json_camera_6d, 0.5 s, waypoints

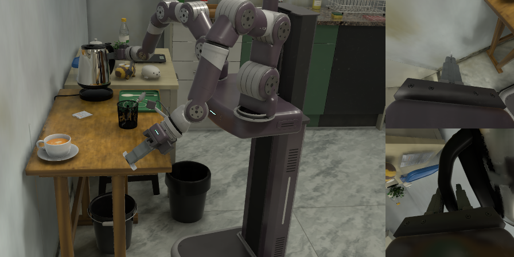R -403 -345 2171, -85 1 53, -52 10 -85, 31. L -169 82 1249, -80 59 10, 24 17 95, 0. Base. Camera 1512, 4 -91 -41
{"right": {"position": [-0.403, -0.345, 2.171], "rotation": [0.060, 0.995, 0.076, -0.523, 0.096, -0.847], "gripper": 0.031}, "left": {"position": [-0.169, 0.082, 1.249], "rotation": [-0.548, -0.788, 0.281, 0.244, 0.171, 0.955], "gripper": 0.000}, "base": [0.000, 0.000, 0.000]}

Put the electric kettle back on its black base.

{"right": {"position": [-0.400, -0.343, 2.184], "rotation": [0.034, 0.999, 0.034, -0.522, 0.047, -0.852], "gripper": 0.000}, "left": {"position": [-0.169, 0.082, 1.249], "rotation": [-0.548, -0.788, 0.281, 0.243, 0.171, 0.955], "gripper": 0.000}, "base": [0.000, 0.000, 0.000]}
